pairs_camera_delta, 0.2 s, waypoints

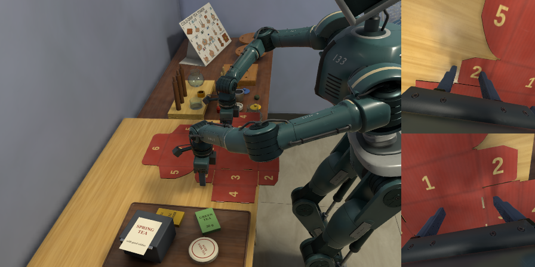R 109 -7 1463, 6 83 56, 16 -56 81, 106. L 11 152 1288, 4 75 65, 14 -65 74, 49. Base. Camera 878, -10 -81 -57

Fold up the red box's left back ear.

R: position x=+6 y=+22 z=-15 rotation rx=+0.1 ry=+0.2 rz=-0.4 grip=+4 | L: position x=+0 y=+3 z=+2 rotation rx=+0.2 ry=+0.0 rz=+0.1 grip=+1 | base forward=-1 left=+0 turn_left=+0.0
